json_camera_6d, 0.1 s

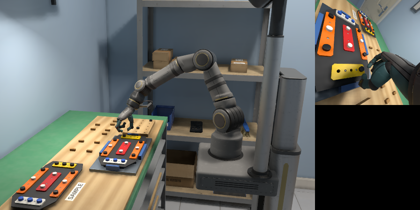R -149 122 1458, -1 96 30, -82 16 -55, 12, tips 15 22 91, 14 57 92, 5 37 62. Base. Camera 608, 1 -96 -30
{"arm": {"position": [-0.149, 0.122, 1.458], "rotation": [0.576, 0.248, -0.779, -0.818, 0.161, -0.553], "gripper": 0.012, "thumb": [0.015, 0.022, 0.091], "index": [0.014, 0.057, 0.092], "middle": [0.005, 0.037, 0.062]}, "base": [0.000, 0.000, 0.000]}

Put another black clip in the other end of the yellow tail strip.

{"arm": {"position": [-0.134, 0.103, 1.491], "rotation": [0.576, 0.247, -0.779, -0.818, 0.162, -0.553], "gripper": 0.010, "thumb": [0.014, 0.023, 0.090], "index": [0.014, 0.055, 0.092], "middle": [0.005, 0.037, 0.063]}, "base": [0.000, 0.000, 0.000]}
